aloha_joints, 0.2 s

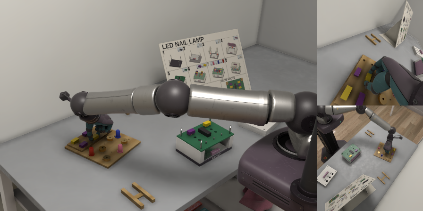R joints -43 87 -48 37 11 65 111, 718 223 32, 20 5 -98, 24 -97 0, 12, tips 15 28 124, 15 66 125, 7 43 69, -10 40 61, -21 40 55. Torso joints 702. Base. Camera -357 961 891, 62 -61 -49, -69 -73 3
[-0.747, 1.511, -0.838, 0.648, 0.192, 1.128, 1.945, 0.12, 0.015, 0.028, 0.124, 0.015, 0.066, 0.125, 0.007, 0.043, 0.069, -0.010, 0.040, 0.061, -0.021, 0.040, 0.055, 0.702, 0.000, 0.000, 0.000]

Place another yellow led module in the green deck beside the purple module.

[-0.747, 1.511, -0.838, 0.648, 0.192, 1.128, 1.945, 0.00, 0.016, 0.040, 0.121, 0.016, 0.055, 0.122, 0.007, 0.043, 0.066, -0.010, 0.040, 0.058, -0.021, 0.040, 0.053, 0.702, 0.000, 0.000, 0.000]
